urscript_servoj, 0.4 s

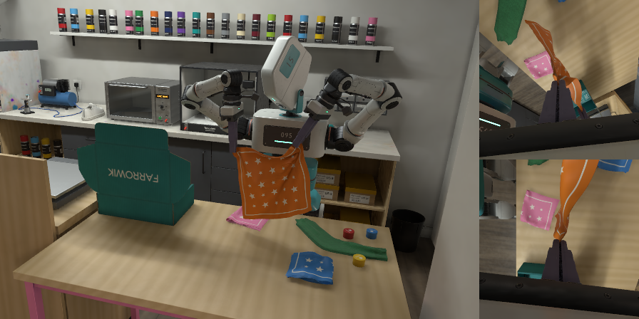R joints 127 31 -94 82 -58 107 -34, 444 -152 330, 0 6 -100, 100 -2 0, 2. L joints 146 29 -122 78 -23 83 109, 449 81 380, -1 -47 -88, 93 -32 16, 2. Torso joints 327. Base. Camera 1768 224 747, -92 -24 -32, -27 96 4
servoj([2.2245, 0.5471, -1.6348, 1.4279, -1.0051, 1.8667, -0.5850]) # right
rq_move(251) # right
servoj([2.5427, 0.5072, -2.1316, 1.3594, -0.3985, 1.4497, 1.8994]) # left
rq_move(251) # left
set_torso([0.327])
set_base([0.000, 0.000, 0.0000])

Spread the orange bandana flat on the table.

servoj([2.3232, 0.4479, -1.7556, 1.3101, -0.9967, 1.9461, -0.6844]) # right
rq_move(255) # right
servoj([2.5270, 0.5544, -2.1296, 1.4210, -0.4082, 1.3867, 2.1486]) # left
rq_move(255) # left
